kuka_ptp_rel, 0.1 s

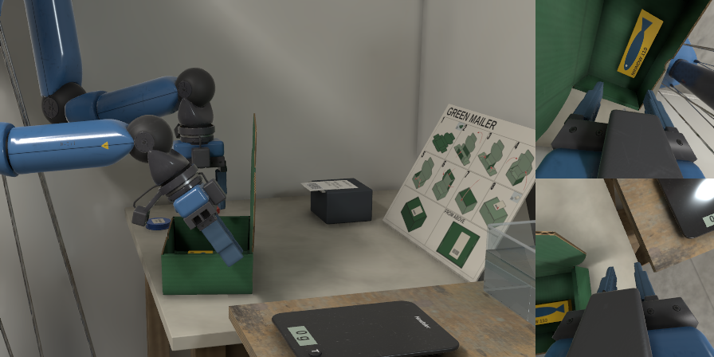R joints 10 -23 118 -3 -60 -6, 418 -286 959, 56 -15 -81, -8 -99 12, 34. L joints -34 0 106 1 -104 -48, 378 7 963, 2 -4 -100, -99 -13 -1, 74. Torso joints 830. Base. Camera 326 -1529 1379, 12 97 -23, 99 -12 0

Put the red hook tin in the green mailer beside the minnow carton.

R: PTP_REL {A1 0.12, A2 0.06, A3 -0.08, A4 0.10, A5 0.00, A6 -0.13}
L: PTP_REL {A1 4.06, A2 -1.93, A3 1.59, A4 0.13, A5 0.91, A6 0.18}
